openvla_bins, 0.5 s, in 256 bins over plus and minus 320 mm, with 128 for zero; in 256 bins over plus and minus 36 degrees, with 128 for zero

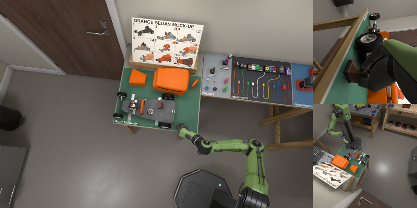R 177 146 1323, 0 -50 86, -98 -16 -9, 2, tips 15 39 124, 23 56 125, 6 55 125, -10 41 58. Base. Camera 2220, 0 -26 -97

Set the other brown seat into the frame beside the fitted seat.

128 126 118 128 128 128 0 128 128 128 128 128 128 128 128 128 128 128 127 128 128 128
